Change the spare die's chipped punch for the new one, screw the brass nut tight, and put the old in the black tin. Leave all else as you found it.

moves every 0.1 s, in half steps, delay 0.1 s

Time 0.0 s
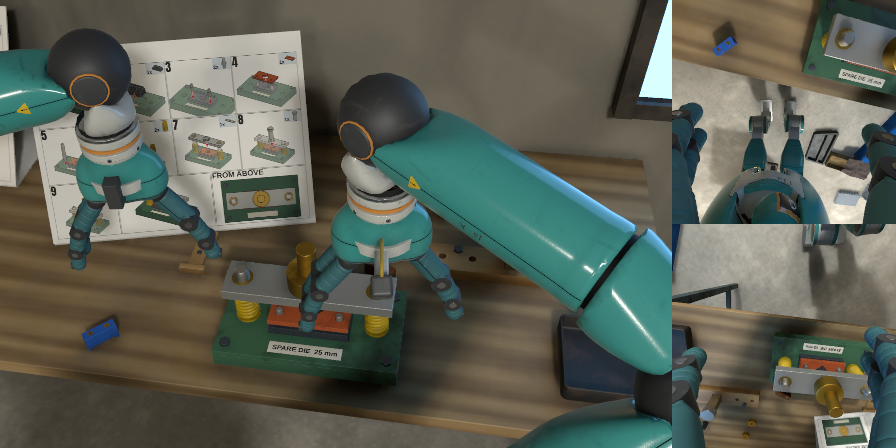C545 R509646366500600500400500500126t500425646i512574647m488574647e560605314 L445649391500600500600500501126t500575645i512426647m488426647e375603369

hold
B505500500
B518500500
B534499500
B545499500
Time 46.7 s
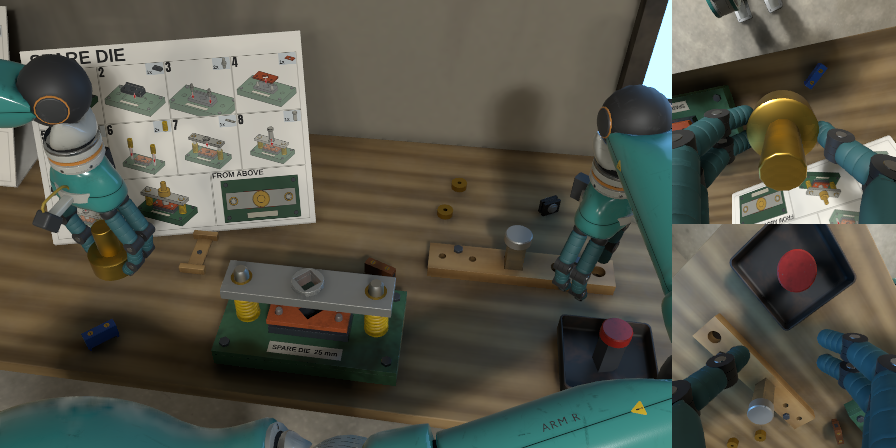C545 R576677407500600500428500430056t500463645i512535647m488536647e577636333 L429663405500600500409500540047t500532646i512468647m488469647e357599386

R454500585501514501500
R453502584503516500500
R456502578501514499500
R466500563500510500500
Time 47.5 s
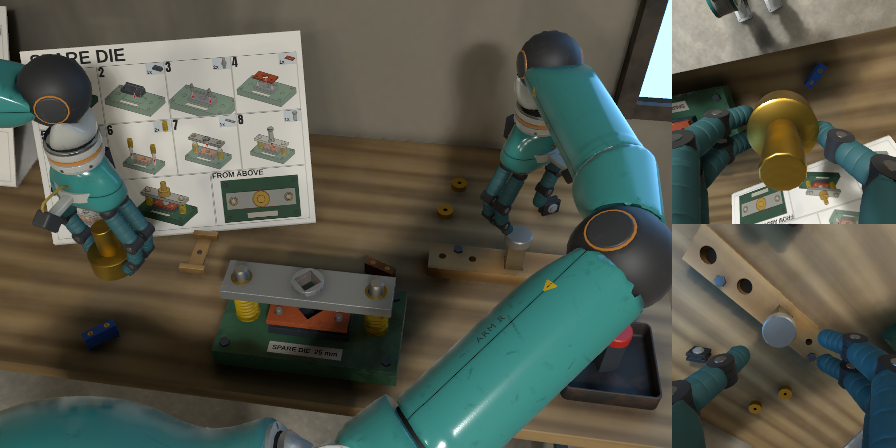C545 R561678434500600500418500443056t500463645i512536647m488536647e562622359 L429663405500600500409500540047t500532646i512468647m488469647e357599386

hold
R501518501t500504500i500497500m500497500e504510502
R504536502e506514503
R504542502t500503500e504510502
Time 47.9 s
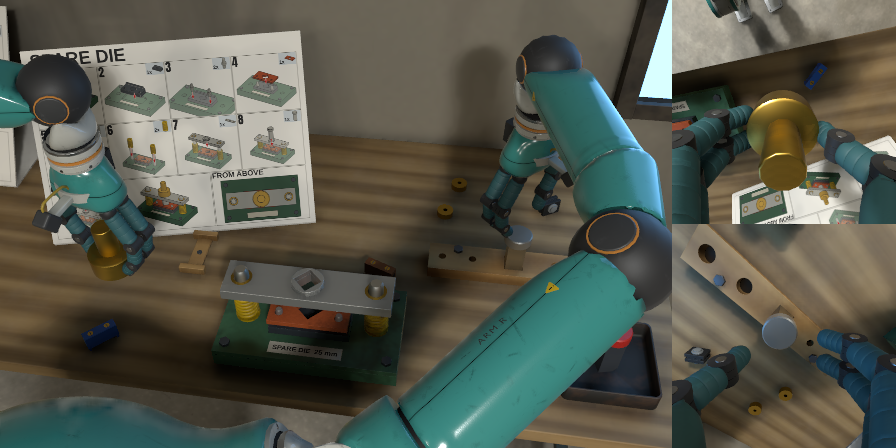C545 R562681434500600500418500443053t500464645i512535647m488535647e562622359 L429663405500600500409500540047t500532646i512468647m488469647e357599386

R501538501500502500500t500505499i500496499m500496499e503508503
R500534500t500501500i500499500m500499500
R500530500
R501518499t500498501
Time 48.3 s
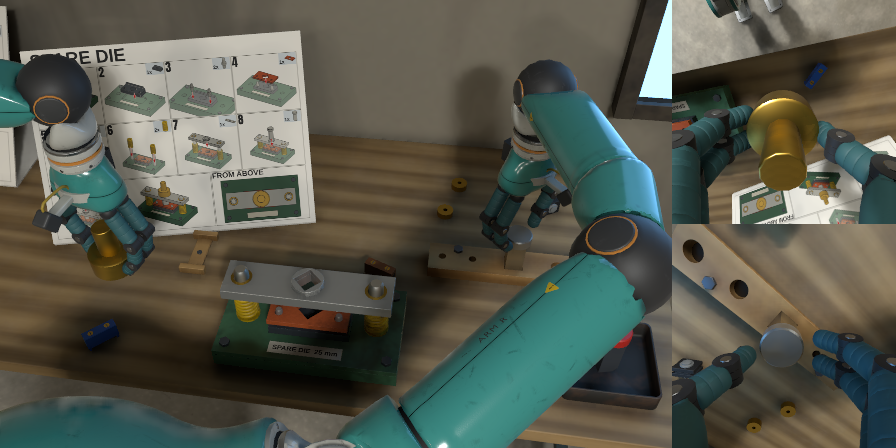C545 R562689434500600500417500444047t500468645i512532646m488532646e563625360 L429663405500600500409500540047t500532646i512468647m488469647e357598386

hold
R500500500
hold
Rt500504500i500496500m500496500
Rt500505500i500495500m500495500
Rt500505500i500495500m500495500
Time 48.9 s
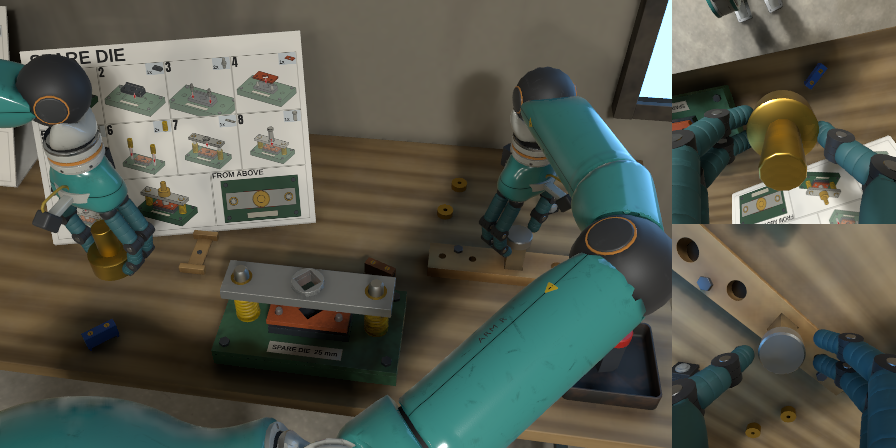C545 R562690434500600500417500444048t500467646i512532647m488532647e563625360 L429663405500600500409500540047t500532646i512468647m488469647e357599386

Rt500505500i500495500m500495500
Rt500505500i500495500m500495500
Rt500501500i500495500m500495500
Rt500499500i500495500m500495500
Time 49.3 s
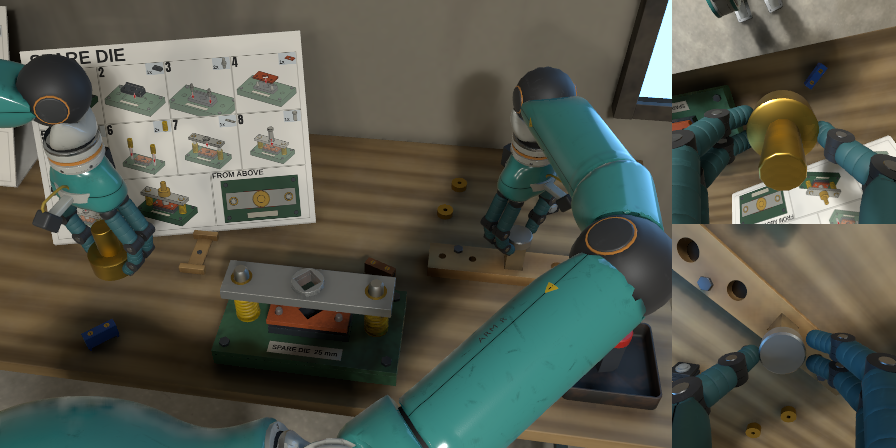C545 R562690434500600500417500444036t500472646i512525647m488525647e563625360 L429663405500600500409500540047t500532646i512468647m488469647e357599386

Ri500498500m500495500
Ri500501500m500495500
Ri500501500m500495500
Rt500505499i500496499m500498499
Rt500512497i500491498m500494498
R501496499t500513496i500491497m500493497
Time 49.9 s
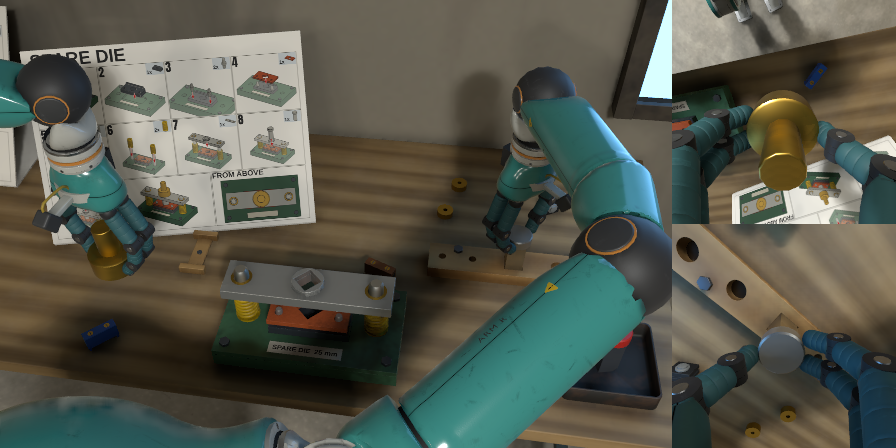C545 R562690434500600500417500443033t500472646i512522647m488520647e563625360 L429663405500600500409500540047t500532646i512468647m488469647e357599386

R501478499t500514496i500490497m500490497
R499456499t500516495i500488496m500488496
R493440498t500518494i500486495m500487495
R485434495500498500500t500520493i500484495m500485495
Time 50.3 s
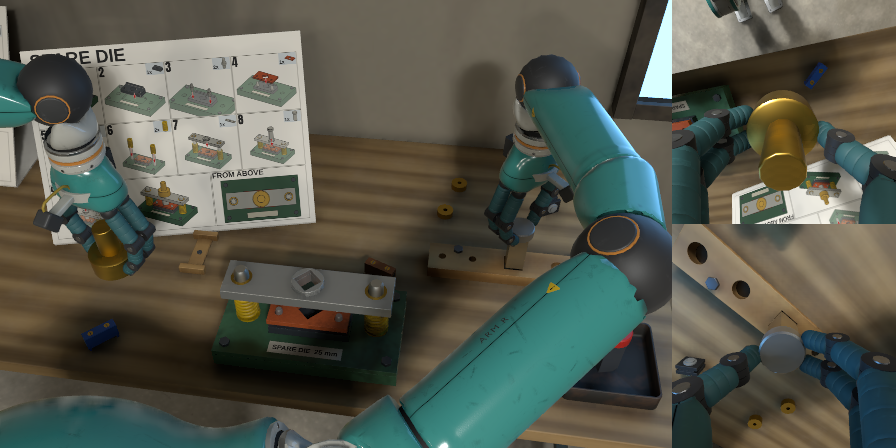C545 R562684434500600500417500444030t500474645i512522646m488519646e563624360 L429663405500600500409500540047t500532646i512468647m488469647e357599386

R464436488500488500500t500522492i500482494m500483494
R443442480500480500500t500523491m500483493
R426450474500474500500
R414452471500472500500
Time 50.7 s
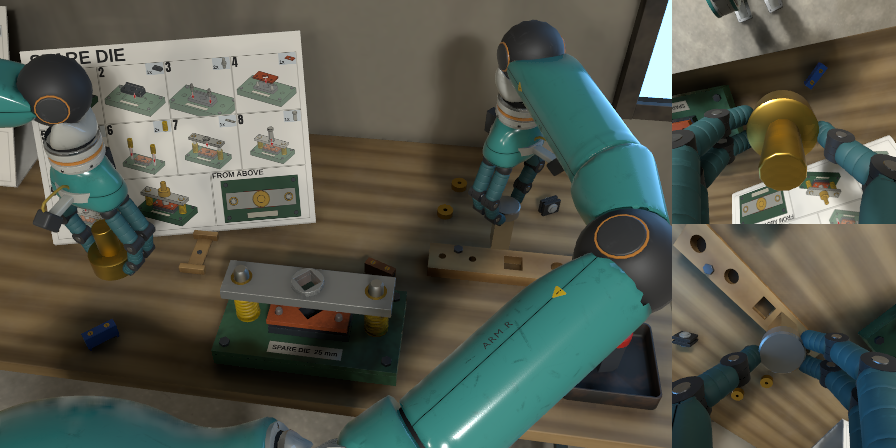C545 R553672431500600500424500435029t500474645i512521646m488519646e563621358 L429663405500600499409500540047t500532646i512468647m488469647e357599386

R412452468500472500500e497490497
R412454468500472500500
R412460468497472500500
R406462468499472501500
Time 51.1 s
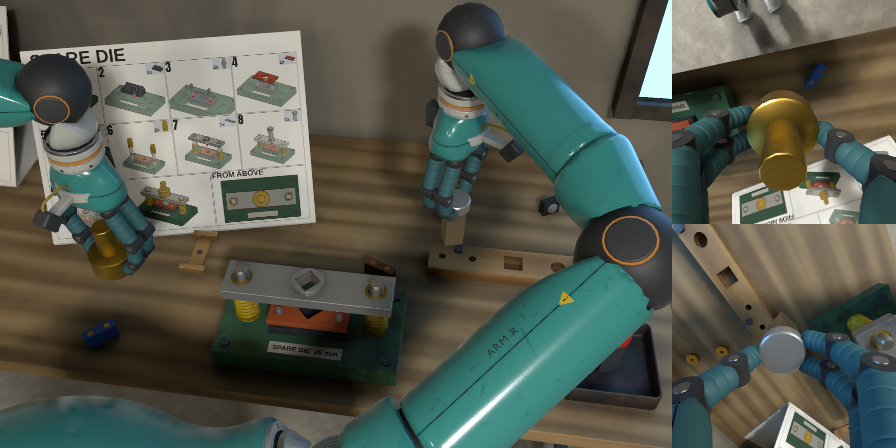C545 R534662424500600501440501420029t500474645i512522646m488519646e562618356 L429663405500600500409500540047t500532646i512468647m488469647e357598386

R406470468499472501500
R405478466500472500500
R403486465500472500500e477484516
R403492465499472501500
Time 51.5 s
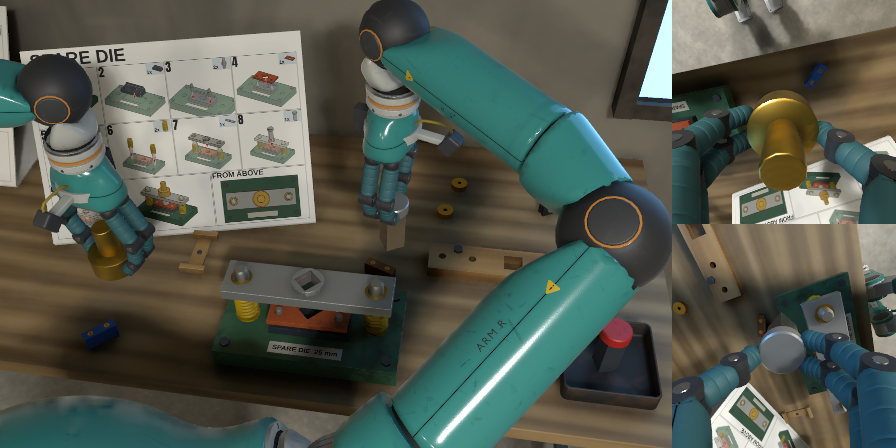C545 R513657417501600500458501409029t500474645i512522646m488519646e558613358 L429663405500600499409500540047t500532646i512468647m488469647e357598386

R405496466499472501500
R407496469501474501500
R426504474500478500500
R448510480499484501500
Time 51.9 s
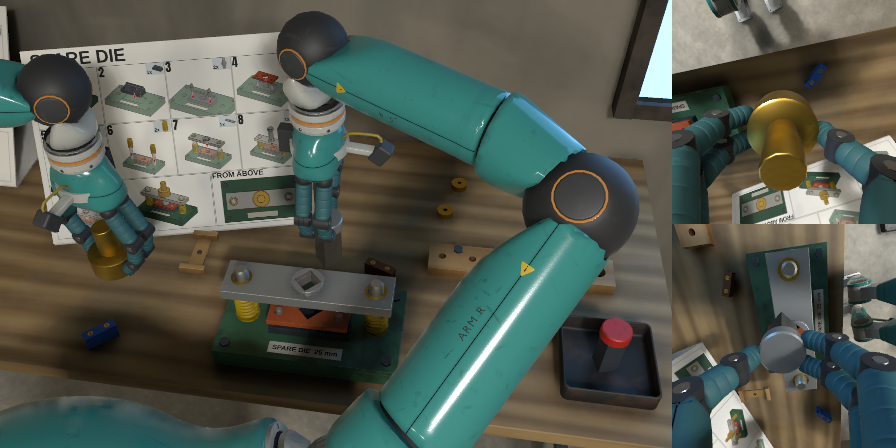C545 R492657409500600500477500403029t500474645i512522646m488519646e551608362 L429663405500600500409500540047t500532646i512468647m488469647e357599386

R473516489499492501500
R490520495
R497512500
R500502500
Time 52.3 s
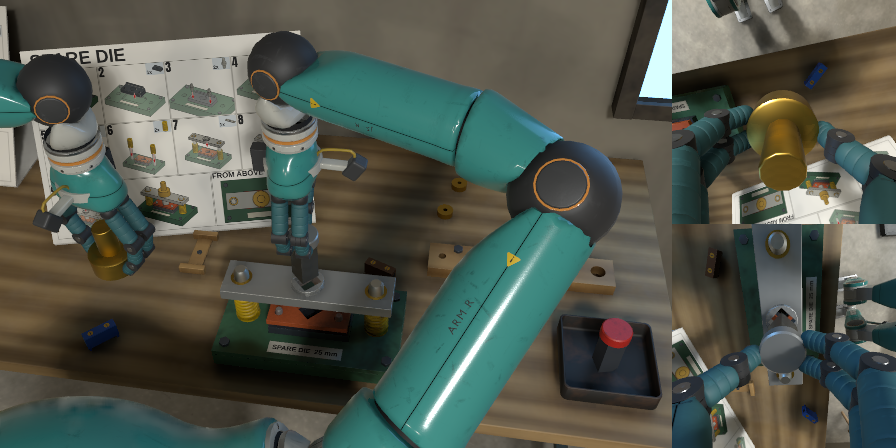C545 R487661407500600499483499402029t500474645i512522647m488519646e548607364 L429663405500600500409500540047t500532646i512468647m488469647e357599386

hold
hold
R501500499
R503502500t500522492i500481493
R503504500501502501500
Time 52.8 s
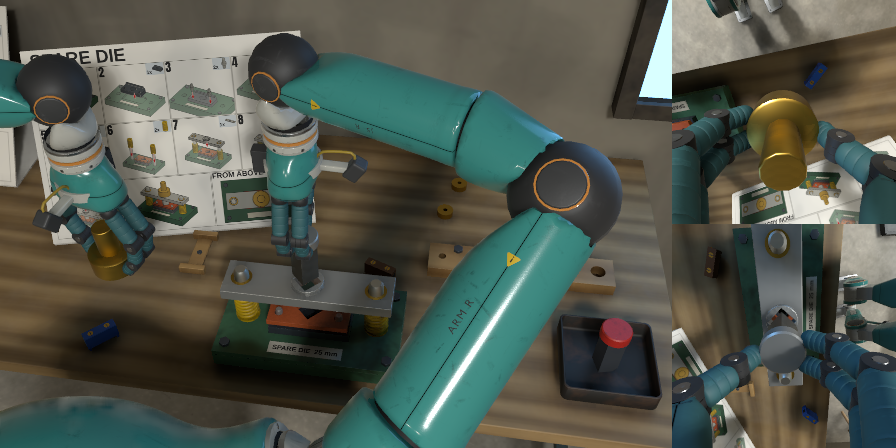C545 R487661407500600499483499402029t500474645i512522647m488519646e548607364 L429663405500600500409500540047t500532646i512468647m488469647e357599386

R501506499e506508503
R501508499
R500508500
R500508500
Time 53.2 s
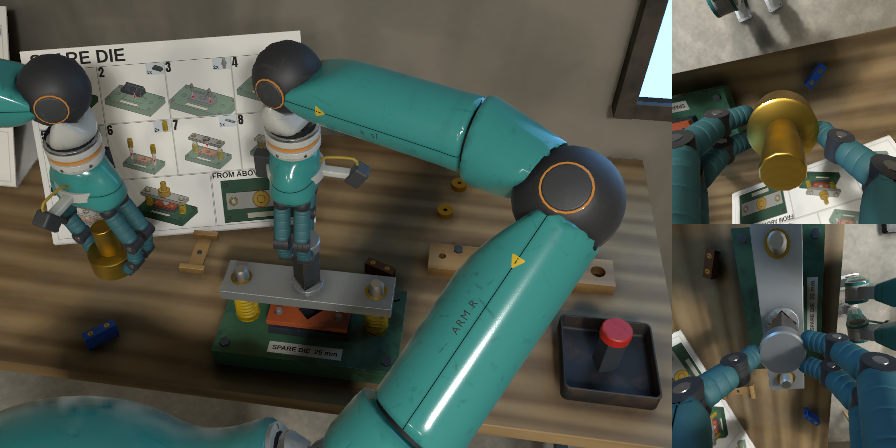C545 R488663407499600500482500402029t500474645i512521646m488519646e549609365 L429663405500600500409500540047t500532646i512468647m488469647e357598386

R499508499
R499508499
R500508500
R500508500
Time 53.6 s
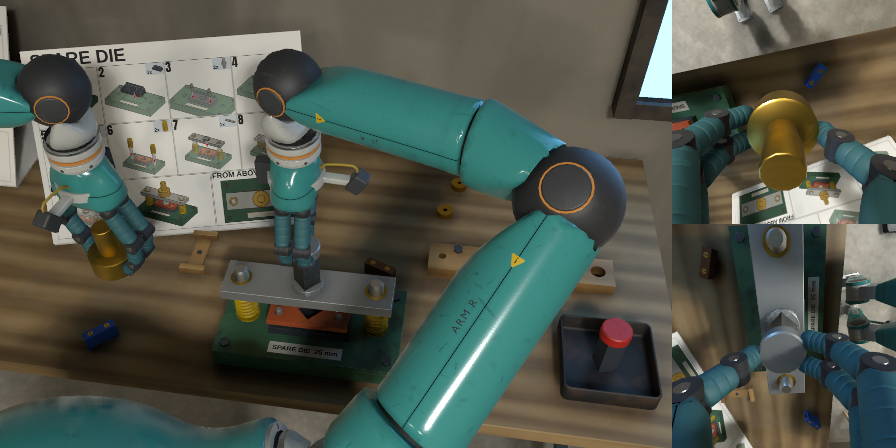C545 R487665407499600500482500402029t500474645i512521646m488519646e549609365 L429663405500600500409500540047t500532646i512468647m488469647e357598386

R500508500
R500508500
R500508500
R499508499
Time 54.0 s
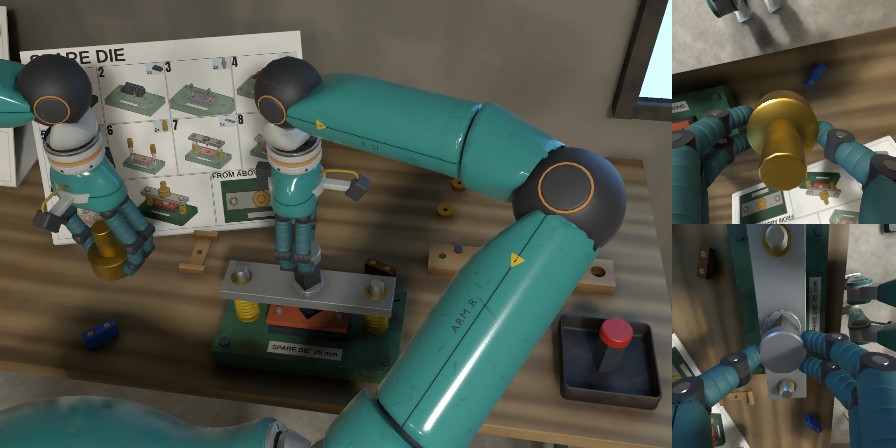C545 R488668408499600500482500402029t500474645i512521646m488519646e549609365 L429663405500600500409500540047t500532646i512468647m488469647e357598386

R499508499
R500508500
R500508500
R500508500
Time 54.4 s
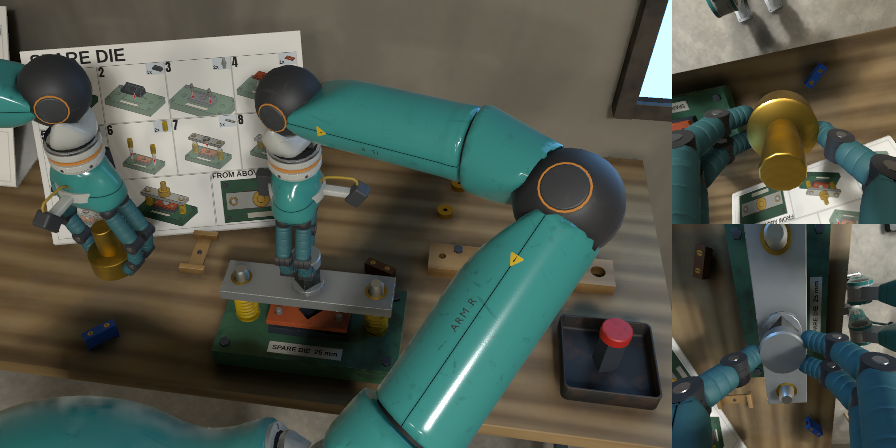C545 R487670408499600500482500402029t500474645i512521646m488519646e549610366 L429663405500600500409500540047t500532646i512468647m488469647e357598386

R500508500
R499508499
R499508499
R500508500
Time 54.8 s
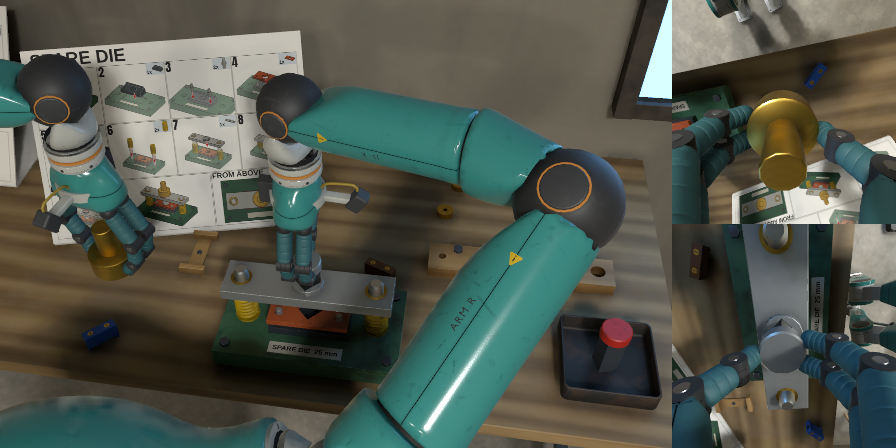C545 R487673408499600500482500402029t500474645i512521646m488519646e550610366 L429663405500600500409500540047t500532646i512468647m488469647e357598386

R500508500
R499508499
R499508499
R500508500
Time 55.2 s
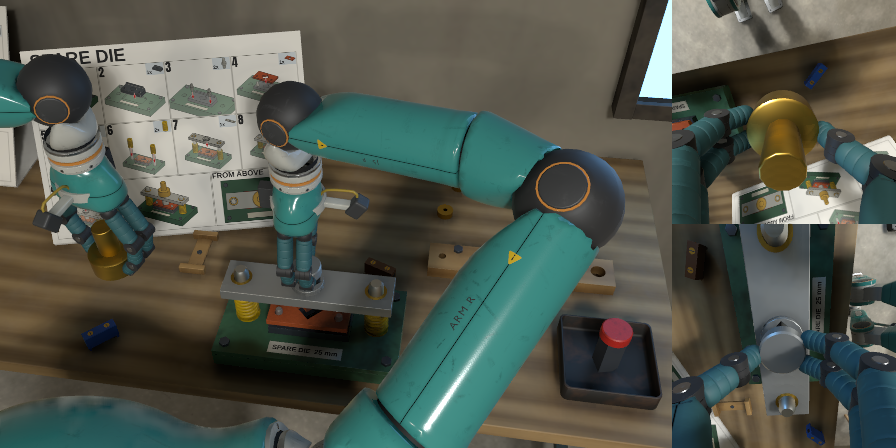C545 R487675407499600500482500402029t500474645i512521646m488519646e550611366 L429663405500600500409500540047t500532646i512468647m488469647e357598386

R500508500
R500508500
R500508500
R499508499
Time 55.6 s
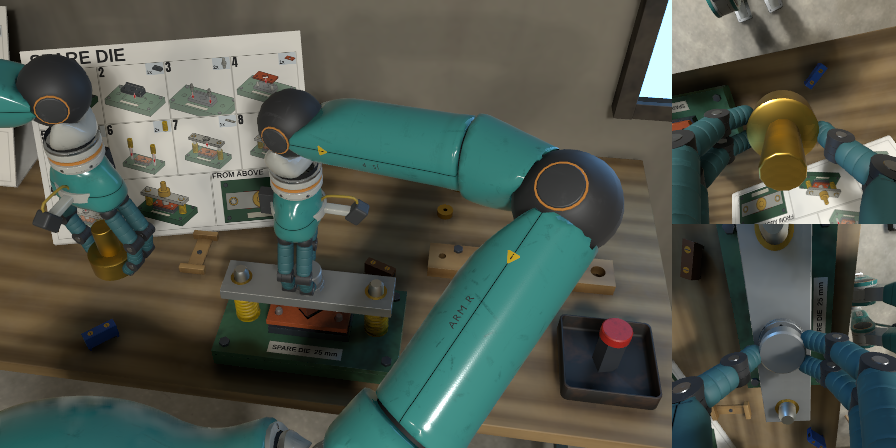C545 R487677408499600500482500402029t500474645i512521646m488519646e550611367 L429663405500600500409500540047t500532646i512468647m488469647e357598386

R499508499
R500506500
hold
hold
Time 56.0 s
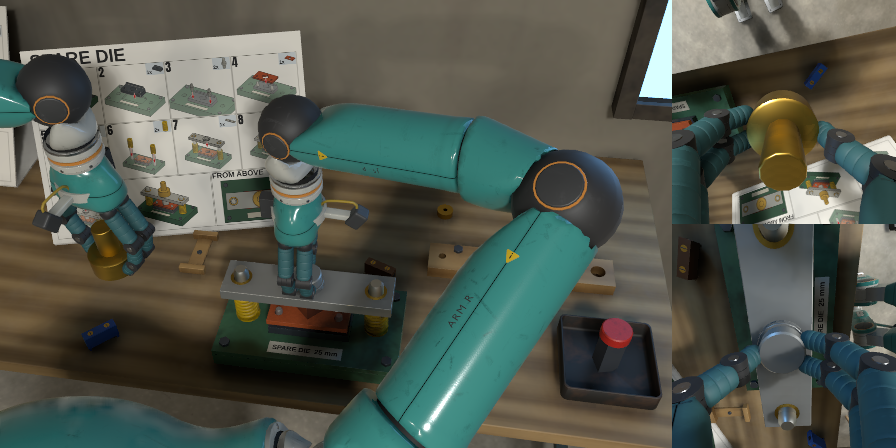C545 R487679408499600500482500402029t500474645i512521646m488519646e550611367 L429663405500600500409500540047t500532646i512468647m488469647e357598386

R500504500t500517494i500486495m500487495
Rt500506499i500495499m500496499
R500502500t500499500i500501500m500501500
R500498500t500498500i500502500m500502500
R501478499500506500500t500497500i500503500m500503500e501502499
R503452497500512500500t500496500i500504500m500504500
R511438497500518500500t500488500i500513500m500515500
R527440496500524500500t500490500i500513500m500515500 L504496499
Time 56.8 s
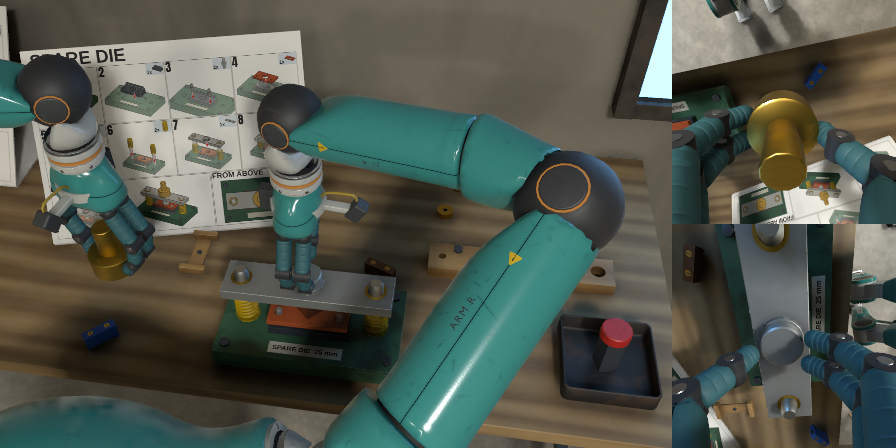C545 R488674407499600500477500403037t500470645i512525646m488522646e550611366 L429663405500600499409500540047t500532646i512468647m488469647e357599386

R554458496500530500500t500494500m500512500 L525498501
R577474494500536500500 L554498501501500499500
R589482492499538499500 L582500502e576490513
R591484491499536499500 L599500503e596492514
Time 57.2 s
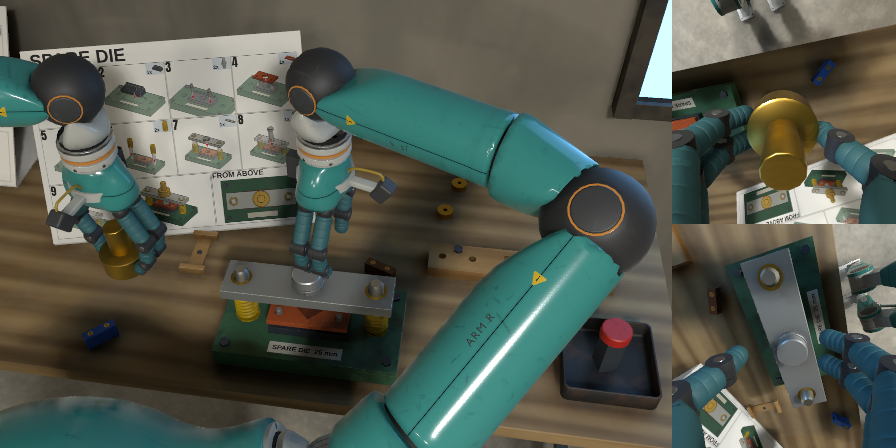C545 R498664407499600500456500410059t500461646i512537646m488537646e556611359 L434663405500600500408500540047t500532646i512468647m488469647e362598388

R591486491500536500500 L605502503e603502513
R591484491500538500500 L605502503e603508510
R591484491499538499500 L605500503e603512504
R589484492500536497500 L605500503e605516497
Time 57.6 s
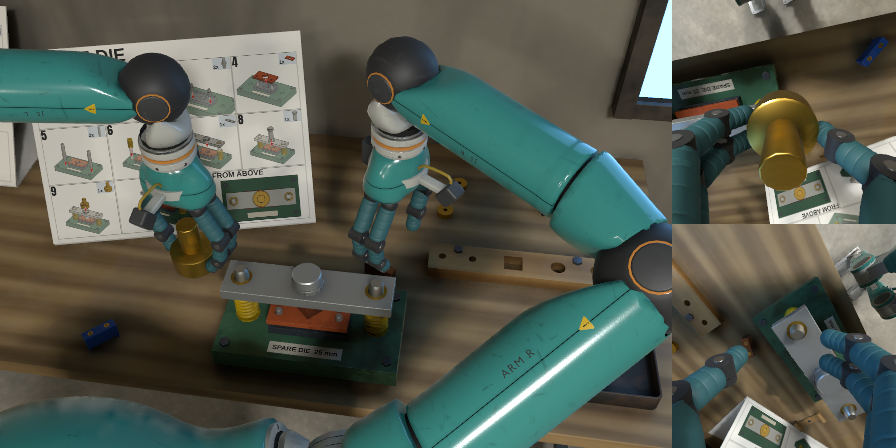C545 R518660405499600500433499426060t500461646i512538646m488537646e566619349 L456664406500600500408500540047t500532646i512468647m488469647e384598391

R591486491500538497500 L605504503e605524491
R588484491500538500500 L599502503e599526486
R589484492500538500500 L583508501e585528485
R586486492499534499500 L561514503500500500500e564526486
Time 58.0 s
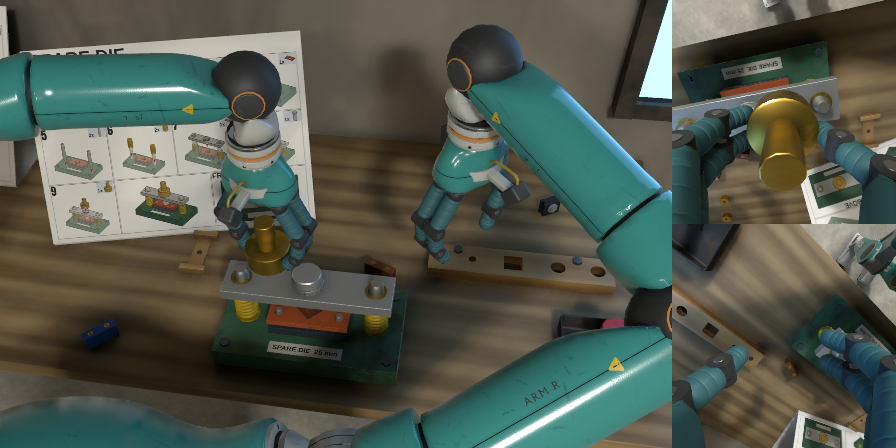C545 R538657403499600500415499448060t500461646i512538646m488537646e572626342 L479665407500600500409500540047t500532646i512468647m488469647e407603389

R572488492499530499500 L535522502
R552490494501524499500 L514524500
R528494498 L501516501
R510498499499504499500 L499504501
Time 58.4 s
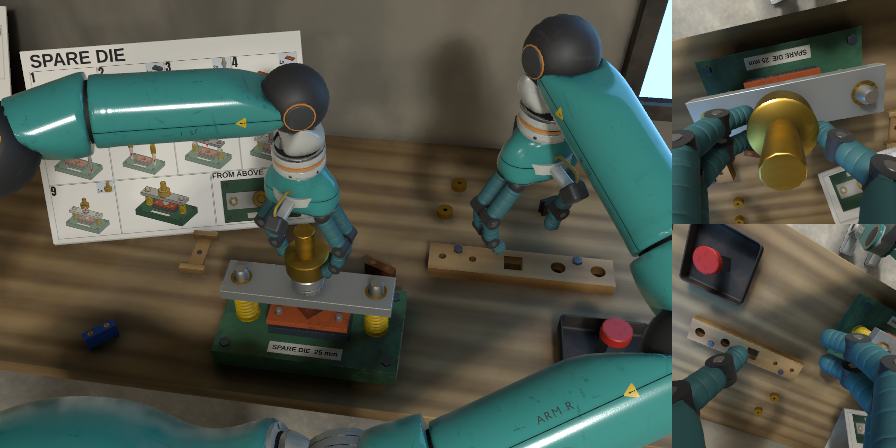C545 R554654402499600500405499469060t500461646i512538646m488537646e574630338 L489670407500600500409500540047t500532646i512468647m488469647e417608388

R500500500499500499500
hold
hold
hold
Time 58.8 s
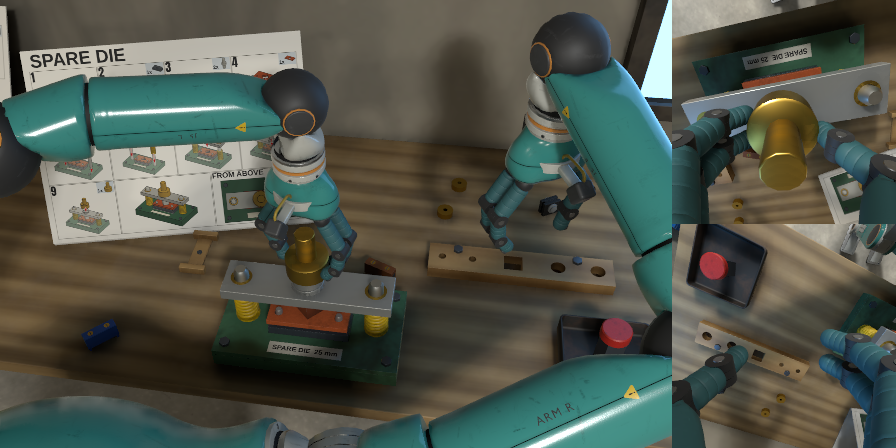C545 R555654402500600500405500470060t500461646i512538646m488537646e574630338 L488670408500600500409500540047t500532646i512468647m488469647e417609388

L500498500
L497502503
L497506503499500499500
L499508501
L499508501
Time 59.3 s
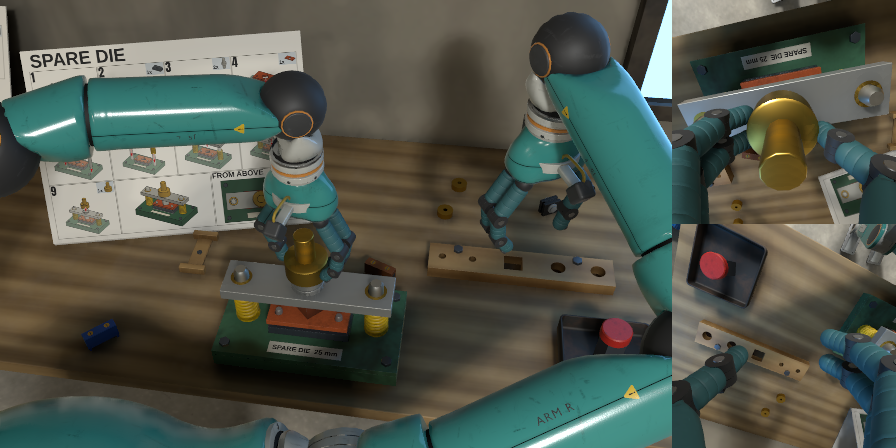C545 R555654402500600500405500470060t500461646i512538646m488537646e574630338 L488672408500600500409500540047t500532646i512468647m488469647e416609389

L500508500
L500508500
L499508499
L499508499
